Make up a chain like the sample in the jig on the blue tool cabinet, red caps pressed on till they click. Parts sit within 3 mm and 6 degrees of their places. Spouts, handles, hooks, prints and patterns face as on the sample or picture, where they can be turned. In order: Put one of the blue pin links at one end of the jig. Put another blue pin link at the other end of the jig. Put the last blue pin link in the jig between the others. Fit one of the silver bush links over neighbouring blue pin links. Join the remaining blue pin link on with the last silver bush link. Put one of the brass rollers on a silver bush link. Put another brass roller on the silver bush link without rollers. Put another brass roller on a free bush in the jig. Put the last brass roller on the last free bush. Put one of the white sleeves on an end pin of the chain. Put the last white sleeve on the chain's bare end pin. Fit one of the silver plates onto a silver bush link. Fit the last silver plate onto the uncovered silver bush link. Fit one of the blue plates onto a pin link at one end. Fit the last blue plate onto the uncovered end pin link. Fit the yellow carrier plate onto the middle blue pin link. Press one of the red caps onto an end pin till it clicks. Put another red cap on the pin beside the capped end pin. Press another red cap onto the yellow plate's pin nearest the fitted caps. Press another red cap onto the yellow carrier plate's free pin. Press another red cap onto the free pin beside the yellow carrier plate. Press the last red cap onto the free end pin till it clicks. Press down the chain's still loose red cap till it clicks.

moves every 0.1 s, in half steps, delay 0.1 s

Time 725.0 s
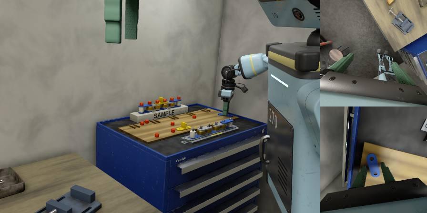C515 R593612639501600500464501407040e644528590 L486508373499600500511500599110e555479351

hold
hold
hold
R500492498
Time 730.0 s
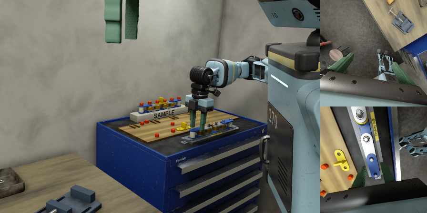C515 R545602554501600500566499425040e609544597 L486508373499600500511500599110e555479350

R474476557
R457498590500502500500
R453518599
R461528579
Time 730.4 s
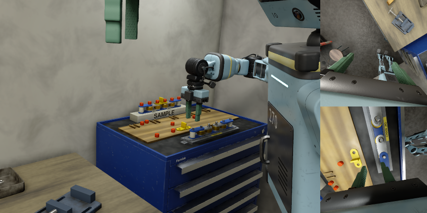C515 R538599568502600500566499424040e609544597 L486508373499600500511500599110e555479350

R476526549
R490516521
hold
hold
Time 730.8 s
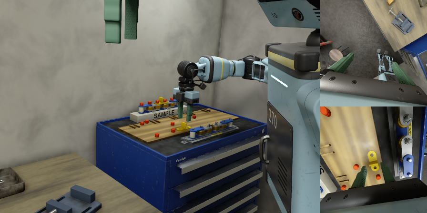C515 R534603577502600500566499425040e608545597 L486508374499600500511500599110e555479350

R500500500500502502500
hold
R500500500500500500500
R500504500
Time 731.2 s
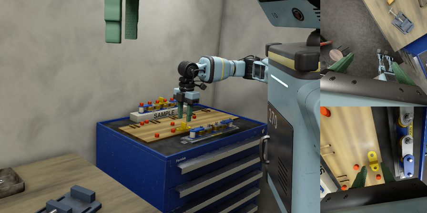C515 R534603577501600500565500424040e608545597 L486508373499600500511500599110e555479350

R498510500
R498522500
R500534500
R500540500
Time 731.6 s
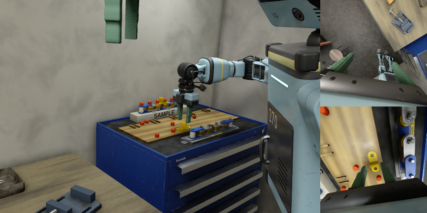C515 R534606577501600500565499424040e608545597 L486508373499600500511500599110e555479350

R500532500
R500520498
R500512500
R500508500
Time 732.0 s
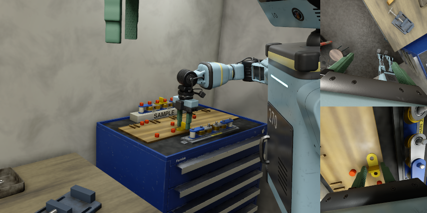C515 R534613577502600500565499424040e607547597 L486508373499600500511500599110e555479350

hold
hold
R500498500500500500460
hold
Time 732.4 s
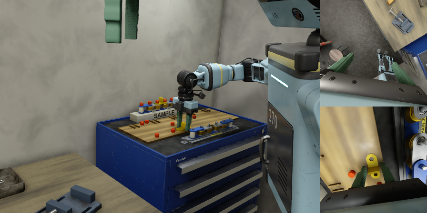C515 R534613577502600500565499424040e607547597 L486508373499600500511500599110e555479350

hold
hold
hold
R500488500
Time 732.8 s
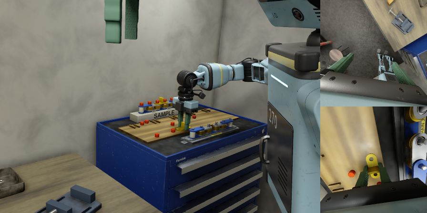C515 R534613577501600500565499424028e607547597 L486508373499600500511500599110e555479350

R500470500
R512444497
R529426493
R558436486
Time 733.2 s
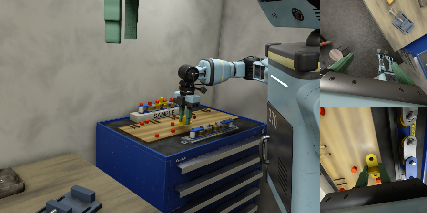C515 R536605577501600500565499424028e609545597 L486508374499600500511500599110e555479350

R586462480
R601486476e592448489
R603500474e594452482
R581512479500498500500
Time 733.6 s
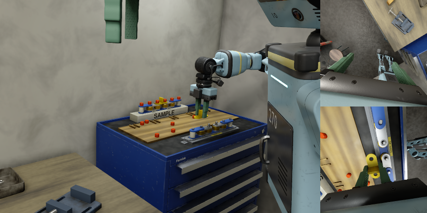C515 R554598573501600501565500424028e624535596 L486508373499600500511500599110e555480350

R552516486
R525514494
R506506499
hold
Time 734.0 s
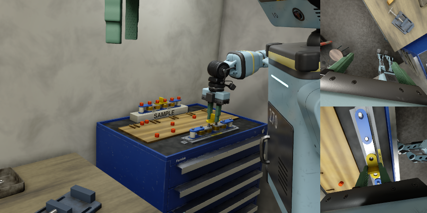C515 R564600570501600501566500425028e636529593 L486508373499600500511500599110e555479350

hold
hold
R500500500500500498500
R500504500501500496500
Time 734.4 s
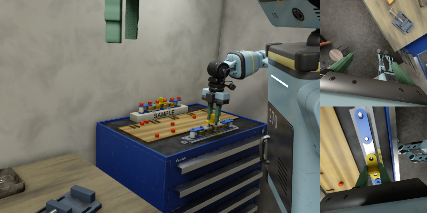C515 R564600570501600501566500425028e636529593 L486508373499600500511500599110e555479350

R500506500
R500508500
R500510500
R500512500
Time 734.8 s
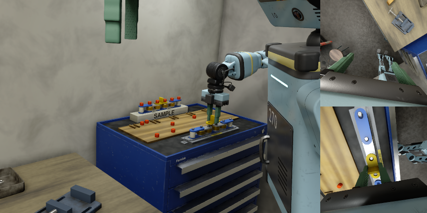C515 R564602570503600501566499425028e634530593 L486508373499600500511500599110e555479350

R500510500
R500510500
R500510500
R500510500
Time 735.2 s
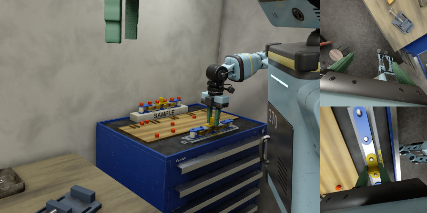C515 R564605570503600501566499425028e633530594 L486508373499600500511500599110e555479350

R500506500
hold
R500502500
hold
R500500500500500500500
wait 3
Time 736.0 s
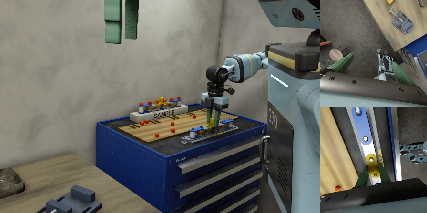C515 R564605570503600501566499425028e633530594 L486508373499600500511500599110e555479350

R500500500500500500513
hold
hold
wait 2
R500488500
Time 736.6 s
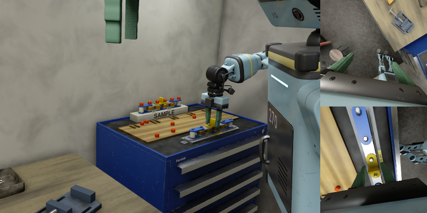C515 R564605570503600501566499425041e633530594 L486508373499600500511500599110e555479350

R500468500502500500500
R496452501
R486444503500500500491
R457454508
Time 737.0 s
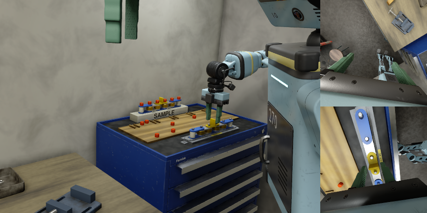C515 R564599570503600502566500425041e634529593 L486508373499600500511500599110e555479350

R420478517
R388496522
R374502525
R371500526500500502500
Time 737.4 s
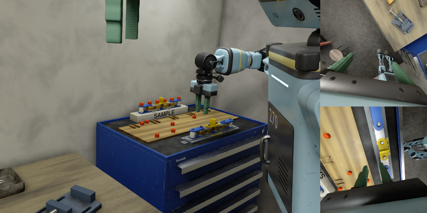C515 R548593573503600501566499425032e620537597 L486508373499600500511500599110e555479350

R369498526e378552489
R369504526500498502500
R367514527500498502500
R371534526
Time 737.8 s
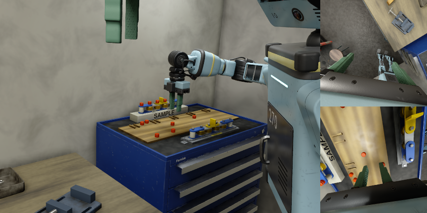C515 R516594579503600500566498425032e587551592 L486508373499600500511500599110e555480350

R375554527
R394558523
R424546518503500503500
R456528512
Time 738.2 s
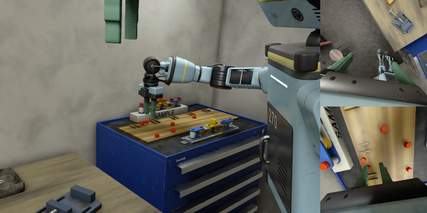C515 R492605584503600500566498425032e567556582 L486508373499600500511500599110e555480350

hold
R497502503
hold
hold
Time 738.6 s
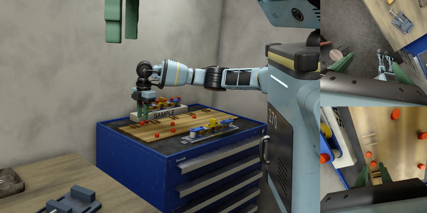C515 R489607585502600500566499425032e565557580 L486508373499600500511500599110e555480350

hold
R500512502
R500522500
R500526500
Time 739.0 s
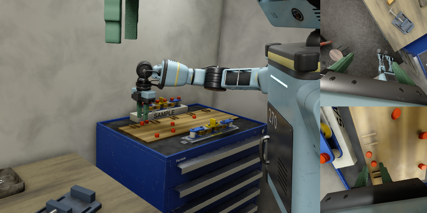C515 R488609585501600501566500425032e565557580 L486508373499600500511500599110e555480350

R500524500
R500516500
R500510500498500500468
hold
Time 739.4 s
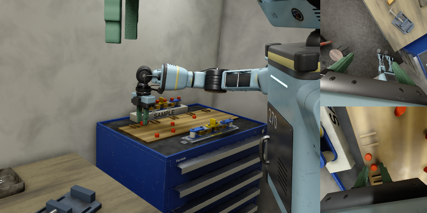C515 R488613585501600501566500425031e565559580 L486508373499600500511500599110e555480350

R500502500500500500500
hold
R500496500
R500482500
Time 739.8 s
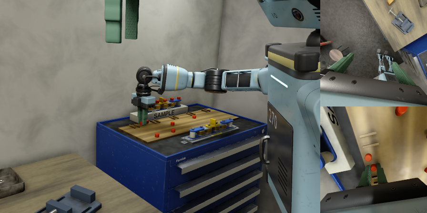C515 R489613585501600500566499425017e565559580 L486508373499600500511500599110e555480350

R501460498
R516436488
R536424477
R562444459
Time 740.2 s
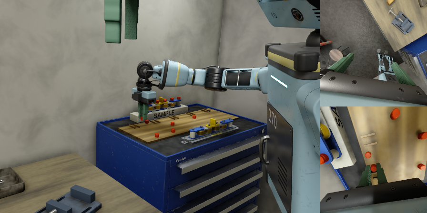C515 R491603583501600500566500425017e568555583 L486508373499600500511500599110e555480350

R583472444
R598492434
R605500430
R606502428
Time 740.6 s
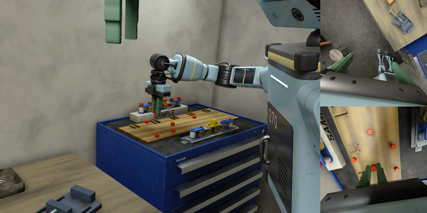C515 R506597573500600501566501425017e580554589 L486508373499600500511500599110e555480350

R605504428
R603504429
R599504432
R576510447
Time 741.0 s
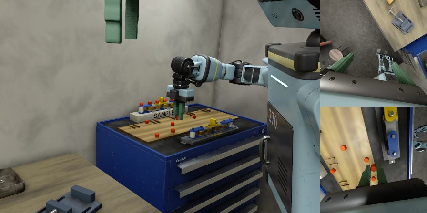C515 R528597558500600501566501425017e596551595 L486508373499600500511500599110e555480350

R550518466
R525516482
R509506494500500498500
hold
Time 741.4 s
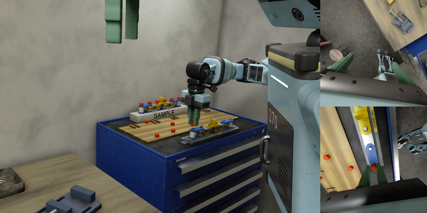C515 R541600550501600500566500425017e602549596 L486508373499600500511500599110e555480350

hold
hold
R500502500
R500504502
R500508502
